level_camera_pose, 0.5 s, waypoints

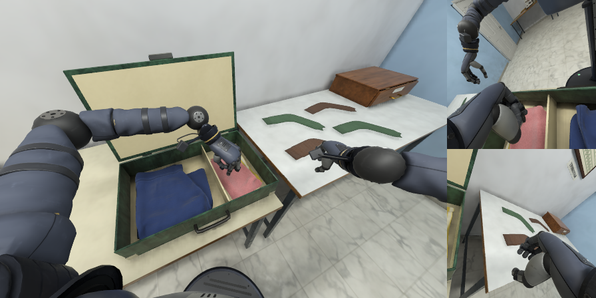R 327 400 330, 5 98 21, 25 -21 94, 30, tips 15 24 124, 21 69 125, 4 69 125, -13 70 122, -27 72 110. L 19 441 320, 9 100 -3, -86 9 50, 0, tips 21 -44 81, 17 -47 124, 6 -43 74, -10 -40 66, -22 -39 59. Base. Head 10 45. Camera 593, 0 71 71, 100 0 0
R582600332505598521525479594030t500500500i500500500m500500500r500500500l500500500 L505610330509600497414509550000t500500500i500500500m500500500r500500500l500500500 B500500500 E500500

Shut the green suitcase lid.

L497602332514599502403513518000t501500500i500499501
